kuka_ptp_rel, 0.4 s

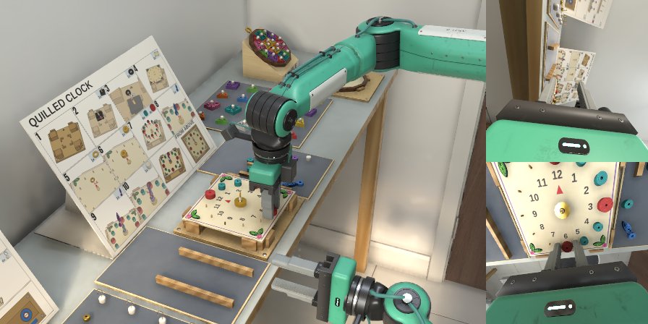R joints 84 16 -89 93 83 -89 74, 564 14 46, 0 0 -100, 5 -100 0, 26. L joints -10 33 -36 137 -56 -52 158, 476 188 59, 100 1 1, -1 1 100, 44. Torso joints 546. Base. Camera 207 874 768, 36 -75 -55, -91 -42 -3

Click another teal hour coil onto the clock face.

R: PTP_REL {A1 1.29, A2 0.40, A3 1.48, A4 0.46, A5 1.51, A6 -1.32, A7 -1.09}
L: PTP_REL {A1 -0.03, A2 -0.01, A3 -0.01, A4 -0.03, A5 -0.06, A6 0.02, A7 0.04}
